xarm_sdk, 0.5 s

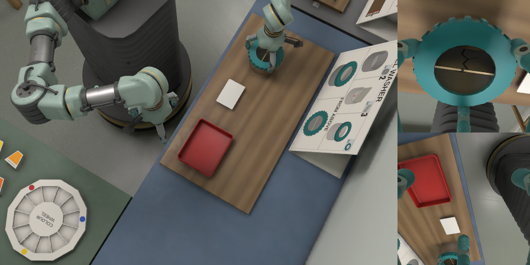R 493 -253 251, -1 0 -100, -86 52 1, 120, tips 0 -68 146, 59 34 147, -59 34 147. L 557 195 86, 0 0 -100, 78 -62 0, 108, tips 0 63 147, 53 -30 147, -53 -31 147. Base. Camera 835 -451 1397, -19 21 -96, 74 67 0
right.set_servo_cartesian([493.4, -253.4, 250.8, 179.7, 0.0, -121.1])
right.set_gripper_position(717)
right.move_thumb(0.0, -68.4, 146.3)
right.move_index(58.7, 33.6, 146.7)
right.move_middle(-58.7, 33.6, 146.7)
left.set_servo_cartesian([557.3, 195.0, 86.5, 179.9, -0.1, 51.4])
left.set_gripper_position(644)
left.move_thumb(0.0, 63.2, 147.3)
left.move_index(53.4, -29.5, 146.8)
left.move_middle(-53.1, -30.6, 146.6)
base.move(0.0, 0.0, 0.0)

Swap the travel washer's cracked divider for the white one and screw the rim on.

right.set_servo_cartesian([494.3, -253.3, 250.2, 179.6, 0.0, -121.1])
right.set_gripper_position(719)
right.move_thumb(0.0, -67.7, 147.1)
right.move_index(59.1, 33.7, 146.6)
right.move_middle(-59.1, 33.7, 146.6)
left.set_servo_cartesian([558.2, 193.2, 78.5, 179.9, -0.2, 123.2])
left.set_gripper_position(556)
left.move_thumb(0.0, 30.3, 144.5)
left.move_index(7.9, -4.6, 136.1)
left.move_middle(-7.5, -4.7, 136.0)
